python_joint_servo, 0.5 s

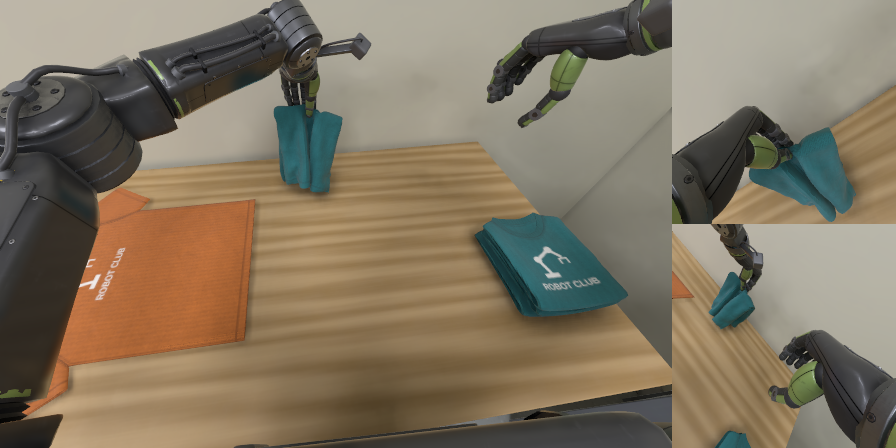R joints 94 73 -58 109 92 -76 13, 470 -309 311, 19 7 -98, 89 41 21, 44, tips 15 17 125, 21 76 125, 4 77 126, -13 77 122, -27 79 109. L joints 101 6 -92 58 61 -67 59, 685 -2 214, 17 0 -98, -98 0 -17, 0, tips 12 -39 125, 21 -53 126, 4 -53 127, -13 -47 122, -28 -49 109. Torso joints 340. Base. Head -5 50. Camera 100 -9 504, 64 -5 -77, -9 -100 0
right.servo_j([1.649, 1.281, -1.014, 1.900, 1.604, -1.327, 0.227])
right.gripper.move(0.044)
right.move_thumb(0.015, 0.017, 0.125)
right.move_index(0.021, 0.076, 0.125)
right.move_middle(0.004, 0.077, 0.126)
right.move_ring(-0.013, 0.077, 0.122)
right.move_little(-0.027, 0.079, 0.109)
left.servo_j([1.767, 0.104, -1.606, 1.010, 1.065, -1.176, 1.022])
left.gripper.move(0.000)
left.move_thumb(0.012, -0.039, 0.125)
left.move_index(0.021, -0.053, 0.126)
left.move_middle(0.004, -0.053, 0.127)
left.move_ring(-0.013, -0.047, 0.122)
left.move_little(-0.028, -0.049, 0.109)
torso.move(0.340)
base.move(0.000, 0.000, 0.000)
head.move(-0.088, 0.872)

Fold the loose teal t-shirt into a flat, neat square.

right.servo_j([1.648, 1.283, -1.014, 1.901, 1.604, -1.325, 0.226])
right.move_middle(0.004, 0.076, 0.126)
right.move_little(-0.027, 0.080, 0.109)
left.servo_j([1.734, 0.210, -1.681, 1.320, 0.919, -1.192, 1.281])
left.move_thumb(0.018, -0.070, 0.112)
left.move_index(0.019, -0.035, 0.119)
left.move_middle(0.005, -0.042, 0.122)
left.move_little(-0.028, -0.050, 0.109)
head.move(-0.090, 0.872)
